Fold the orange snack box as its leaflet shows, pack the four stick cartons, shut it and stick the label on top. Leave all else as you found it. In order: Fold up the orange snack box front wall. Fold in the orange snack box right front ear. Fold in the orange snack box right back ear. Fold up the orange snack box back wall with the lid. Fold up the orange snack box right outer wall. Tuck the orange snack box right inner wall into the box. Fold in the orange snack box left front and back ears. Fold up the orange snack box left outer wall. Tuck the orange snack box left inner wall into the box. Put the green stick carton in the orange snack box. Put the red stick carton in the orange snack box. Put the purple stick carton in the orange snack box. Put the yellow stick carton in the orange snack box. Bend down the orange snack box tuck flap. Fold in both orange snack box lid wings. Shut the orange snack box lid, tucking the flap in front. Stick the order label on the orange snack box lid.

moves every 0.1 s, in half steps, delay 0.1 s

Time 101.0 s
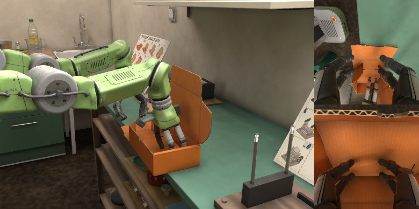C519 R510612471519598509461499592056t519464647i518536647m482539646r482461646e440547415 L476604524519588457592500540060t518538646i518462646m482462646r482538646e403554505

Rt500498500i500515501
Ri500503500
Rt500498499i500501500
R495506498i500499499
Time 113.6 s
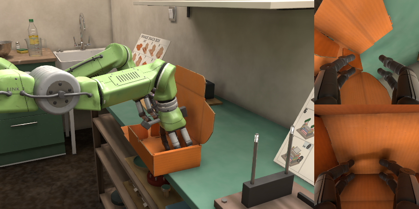C519 R515612466520598508463500593059t519463646i518538646m482539646r482461646e442547414 L499599510552585504530477593056t518536647i518464647m482464646r482536646e396567487

L495510498
Rt500491501 L497506499
Ri500519500
Ri500518500
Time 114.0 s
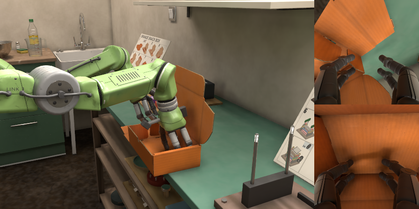C519 R515612466520598508464499593066t519461647i518544647m482539646r482461646e442547414 L498600510552585504530477593056t518536647i518464647m482464646r482536646e394568486

Ri500517500
Ri500516500
Ri500515500
Rt500491500
Ri500513501 L501502502
hold
Ri500512501
Rt500495500i500511501
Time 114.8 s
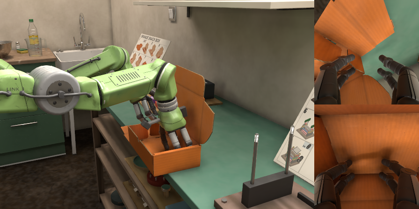C519 R514612466520598509464499593069t518458646i518543647m482539646r482461646e442547414 L498600510552585504530477593056t518536647i518464647m482464646r482536646e394568486

Ri500510501
Ri500509501 L500488496497492503500t500494500i500506500m500505500r500495500
Rt500496501 L497468488493480508500t500489500i500511500m500511500r500489500
Rt500497501i500508502 L498460481488464512500t500488500i500512500m500512500r500488500
Rt500498501i500507502 L503470472482450519500t500488500i500512500m500512500r500488500
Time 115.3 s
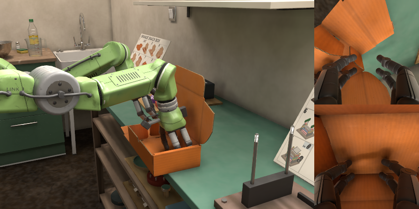C519 R514612467520598509464499593069t518458646i518543646m482539646r482461646e442547414 L497595508548588507518483597038t518527647i518473647m482473646r482528646e397565486

Rt500498501i500506502 L508488470478438523500t500496499i500505499m500505499r500495499
Rt500499501 L515500471477434526500t500487495i500519493m500518494r500482494
Ri500505502 L519516478480440523500t500498500i500503500m500503500r500497500
Rt500500501i500504502 L521530484484454518500t500494499i500509498m500508498r500492498
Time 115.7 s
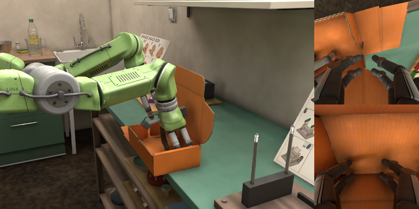C519 R514612466520598509464499593068t518459647i518543647m482539646r482461646e442547414 L499595503529595510477497597012t518515644i518487643m482486644r482514644e408557485

Ri500503502 L518544492490470511500t500504502i500494503m500495503r500505503
Ri500502502 L513546499494486505500
Rt500501501i500501502 L508538503
Ri500500502 Lt500501501
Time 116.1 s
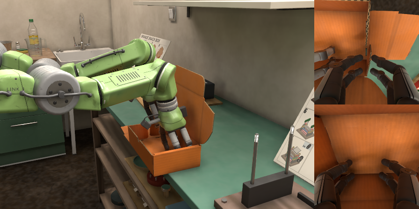C519 R514612466520598508464499593068t518459647i518543647m482539646r482461646e442547414 L501603502522597508464500593021t518519646i518482646m482482646r482518646e413556485

Rt500502500
Ri500499502
Rt500503500i500498502
Lt500495500i500504500m500505500r500495500
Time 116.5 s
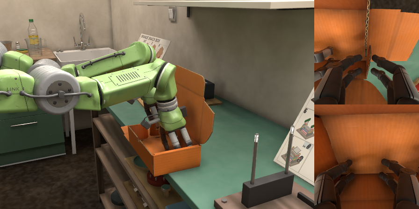C519 R514612467520598509464499593068t518459647i518543647m482539646r482461646e442547414 L501604502523597508464500593022t518519647i518482646m482482646r482519646e412556485

Rt500504500i500497501
Ri500496501 Lt500495500i500504500m500505500r500495500
Rt500505500i500495501 Lt500495500i500505500m500505500r500495500
Lt500495500m500505500r500495500
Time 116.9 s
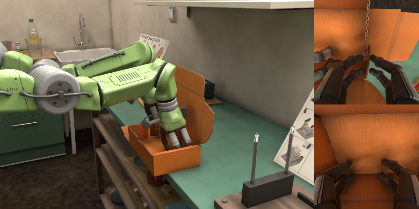C519 R514612467520598509464499593068t518459647i518543647m482539646r482461646e442547414 L501604502523597508464500593011t518513647i518486646m482487647r482513647e412556485

Rt500506500i500493501 Lt500495500i500505500m500505500r500495500
Lt500495500i500505500m500505500r500495500
Rt500507500i500492501 Lt500495500i500505500m500505500r500495500
Ri500491501 Lt500496500i500505500m500505500r500498500
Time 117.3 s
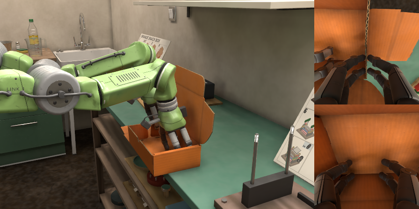C519 R514612467520598508464499593068t518459647i518543646m482539646r482461646e442547414 L501604502523597508464500593001t518507647i518491647m482492647r482508647e412556485

Rt501508500i500490502 Lt500494497i500508496m500509496r500491496
Lt500484490i500523486m500524486r500476486
Rt501509500i500489501 Lt500475483i500535475m500535474r500464475
Ri500488501 Lt500473482i500537473m500537472r500462472
L500502500501500497500t500474483i500536474r500463473
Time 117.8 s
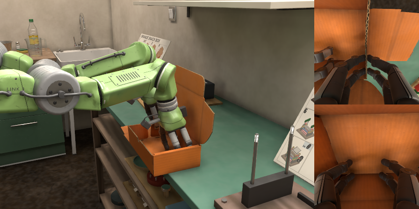C519 R514612467520598509463499593067t519459647i518543647m482539646r482461646e442547414 L501604502523597508464500593000t519505646i518493646m482494646r482507646e412556485

Ri500487500 L497504499503500492500
Rt500509499 L495506498506500489500
Ri500486500 L494508496505500487500
Ri500485500 L494508496505500487500
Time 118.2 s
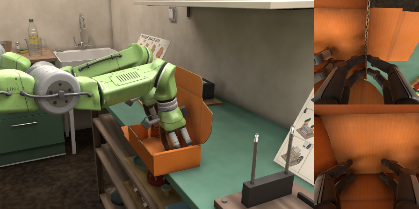C519 R514612467520598509463499593065t519461647i518542647m482539646r482461646e442547414 L501605501528595511464500593000t519505646i518493645m482494646r482506646e408559484

L495510498504500489500
Rt500507500i500485500 L495508498503500492500
hold
Ri500484500 L497508499502500499500
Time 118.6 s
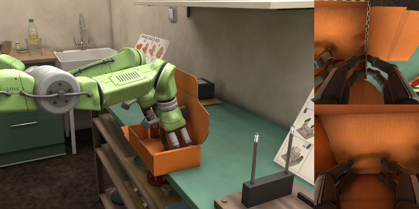C519 R514612467520598509464499593063t519462646i518542646m482539646r482461646e442547414 L500605501535593513464501593000t518505645i518493645m482494646r482506646e404562483

Rt500506500
Ri500483500
Lt500487493i500520490m500521489r500479489
Ri500482500 Lt500499500i500501500m500501500r500499500
Rt500506500 Lt500501500i500499500m500499500r500501500
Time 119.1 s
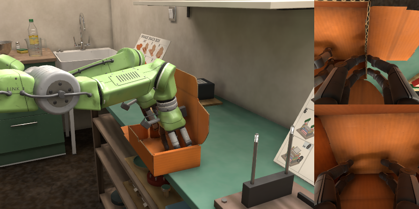C519 R514612467520598509464499593063t518462647i518541647m482539646r482461646e442547414 L500605501535593513464500593000t518506646i518492646m482493647r482507646e404562483

Rt500505500 Lt500501500i500499500m500499500r500501500
Ri500482499 Lt500502499i500499499m500499499r500501499
Ri500481499 Lt500502499i500498499m500498499r500502499
Lt500509500i500491500m500490499r500509500
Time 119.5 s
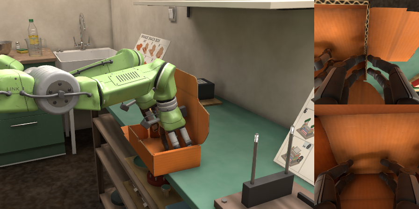C519 R514612467520598509464499593063t518461647i518541647m482539646r482461646e442547414 L500606501535593513464500593003t518509645i518490645m482491646r482509646e403562483

Lt500512501i500489501m500488500r500511500
Ri500481499 Lt500509501i500492501m500491500
hold
Ri500480499 Lm500499500
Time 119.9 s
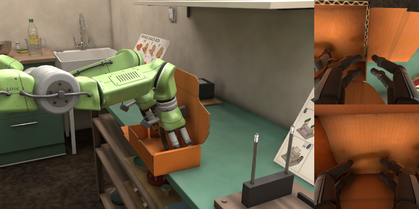C519 R514612467520598509464499593063t518461647i518540647m482539646r482461646e442547414 L500606501535593513464500593023t518519646i518480646m482480646r482520646e403562483

hold
hold
Rt500505500
Ri500480498
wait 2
Ri500488499
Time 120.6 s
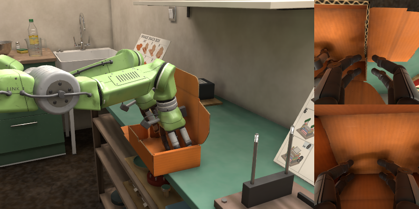C519 R514612467520598508464500593050t518463646i518529645m482539646r482461646e442547415 L500606501535593513464500593023t518519646i518480646m482480646r482520646e403562483

Ri500493500 L500496500t500504500i500496500m500496500r500503500
Rt500503501i500496501 L483472501510506502500t500510500i500491500m500491500r500509500
Ri500498501 L461450507521516503500t500514500i500486500m500486500r500514500
Ri500501502 L433452518541532508500t500512500i500487500m500487500r500513500
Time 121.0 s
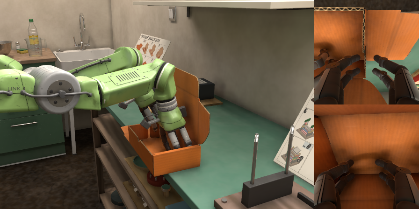C519 R514612467520598507464501593049t518463646i518528645m482539646r482461646e442547415 L496600502535592518469494595040t518529646i518473646m482472646r482527646e400562482

Rt500502501i500503502 L412470529558546511500
Ri500505502 L404486535568552513500
Rt501500500i500506502 L408494538569554512500
Ri500508502 L418508538569554512500
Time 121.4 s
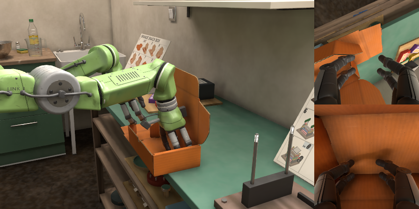C519 R514612466520598507464501593049t518464647i518530645m482539646r482461646e442547415 L478595509540581542502453588055t518535646i518464646m482464646r482535646e380568479

Rt501499501i500510503 L425526539572554513500i500499501r500501501
Rt501498501i500511503 L437542540572556513500
Rt500497501i500513503 L446544540574556512500
Ri500515503 L449548541573554510500i500501500m500499501
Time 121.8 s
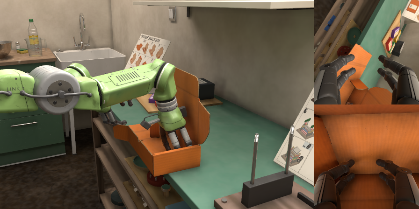C519 R514612466520598507464501593050t519464646i518530645m482539646r482461646e442547415 L465600517554560559535420549057t518536646i518463647m482465646r482537647e356572478

Rt500496501i500517503 L451546536569552510500
Rt500495501i500519503 L468530521545536508500
Ri500520503 L488512508
Rt501494501i500522503 L501502502
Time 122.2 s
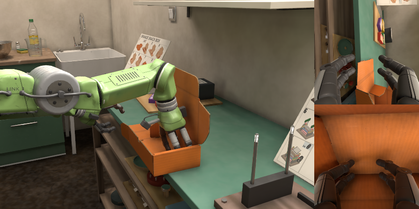C519 R514612466520598507464500593050t518464646i518530645m482539646r482461646e442547415 L459606522566543561547413511056t518536646i518464647m482464647r482536647e341571476

Rt501493501i500524502
Rt501492501i500526502
Ri500527502
Rt500491502i500528502 L492502488489500509500
Rt500490501i500529501 L477502464467498524500
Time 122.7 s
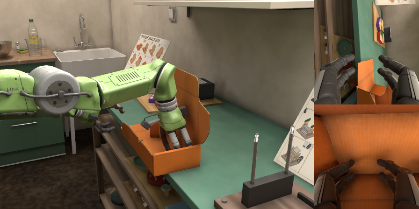C519 R515612466520598508463500593052t519464646i518533645m482539646r482461646e442547414 L458606522566544561547413511056t518536646i518464647m482464647r482536647e341570476

Rt500490501i500529501 L471502443449500537500
Ri500529500 L480504432443502544500
L500510428443502544500
Ri500527500 L525512425443502544500
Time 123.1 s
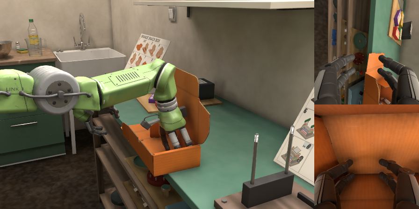C519 R514612466520598508464500593061t519460647i518538646m482539646r482461646e442547414 L453607512554572544564431534056t518536646i518464647m482464647r482536647e344567476

L543510445452502535500
Ri500521500 L552502483474502521500
L554502508
Ri500519500 L560500510
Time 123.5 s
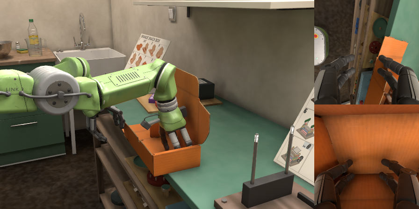C519 R514612466520598509463499593067t519460647i518543647m482539646r482461646e442547414 L460609501535592519577460550056t518536646i518464647m482464647r482536647e366567478

L561502498
Rt500495501i500518501 L560502481
Ri500517501 L551502468
L540500457r500500499
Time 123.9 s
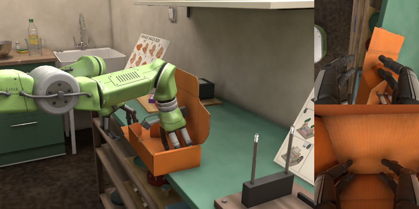C519 R514612466520598509463499593067t519460647i518543647m482539646r482461646e442547414 L472609499535592519577461550056t518536646i518464647m482464647r482536647e377567479

Ri500516501 L526500451
Rt500496501i500515501 L514500449
L504500456
Ri500514501 L496502462
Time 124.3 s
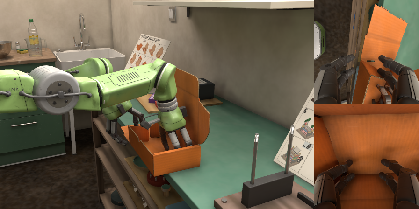C519 R514612466520598509463499593066t519460647i518542647m482539646r482461646e442547414 L476609490535592519577460550056t518536646i518464647m482464647r482536646e379566478

Rt500497500i500513501 L490502469
L488502475
Ri500512501 L491502484r500499501
Rt500498500i500511501 L494502492
